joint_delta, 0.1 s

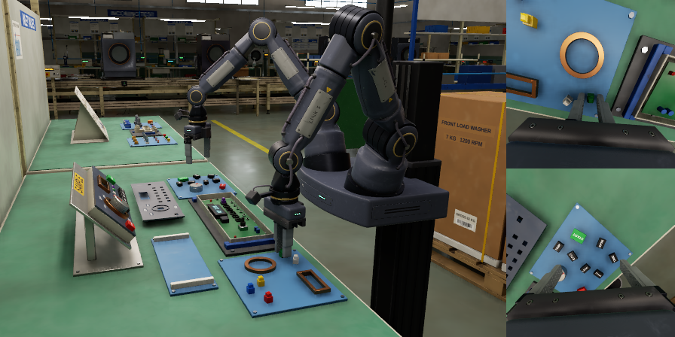R joints 12 30 -17 96 -13 47 27, 446 -404 919, 0 0 -100, -70 -71 -1, 110. L joints 8 34 -10 116 -30 28 21, 395 291 845, 0 0 -100, 18 -98 0, 23. Torso joints 538. Base. Camera 795 1245 1302, -31 -92 -24, -95 32 1

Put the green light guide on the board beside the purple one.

L497500499499502501505486 B500500500
